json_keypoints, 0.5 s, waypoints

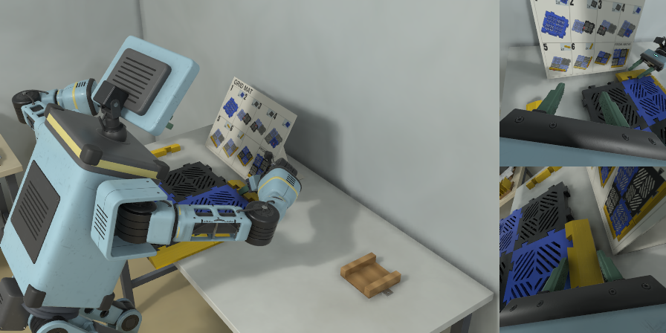R 579 17 836, -16 73 -67, 97 0 -23, 54. L 467 374 991, 74 -35 -57, -43 -90 -1, 66. Base. Camera -352 -1472 1978, 46 73 -51, 84 -54 -3
{"right": {"points": [598.2, -69.9, 915.9, 543.4, 17.6, 844.5, 615.2, 17.3, 827.2]}, "left": {"points": [377.8, 416.2, 1060.2, 448.3, 335.4, 991.3, 485.3, 413.0, 991.7]}, "base": [0.0, 0.0, 0.000]}

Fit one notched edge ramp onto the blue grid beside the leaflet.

{"right": {"points": [596.5, -69.7, 912.2, 544.6, 17.3, 839.2, 611.5, 16.8, 823.6]}, "base": [-0.1, 0.2, 0.000]}
